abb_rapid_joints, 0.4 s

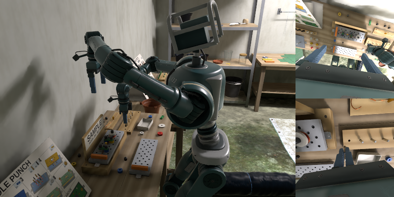R joints 87 42 -103 108 83 -77 58, 422 -165 91, -1 -1 -100, 16 -99 1, 7. L joints 128 22 -103 81 -56 97 -122, 460 83 408, 0 0 -100, 0 -100 0, 110. Torso joints 416. Base. Camera 50 1036 781, 17 -90 -40, -98 -18 -2
T_ROB_R: MoveAbsJ [86.5,42.3,-102.9,108.2,82.9,-76.9,57.5], vmax, fine, tool0;
T_ROB_R: g_MoveTo 6.7;
T_ROB_L: MoveAbsJ [127.6,21.6,-103.3,81.1,-56.0,97.0,-122.4], vmax, fine, tool0;
T_ROB_L: g_MoveTo 110.0;
Set_torso [416.2];
Set_base [0.0,0.0,0.0];

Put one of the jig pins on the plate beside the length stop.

T_ROB_R: MoveAbsJ [86.0,28.1,-102.6,114.6,81.3,-78.8,78.2], vmax, fine, tool0;
T_ROB_R: g_MoveTo 0.0;
T_ROB_L: MoveAbsJ [127.5,21.6,-103.3,81.2,-56.0,96.9,-122.4], vmax, fine, tool0;
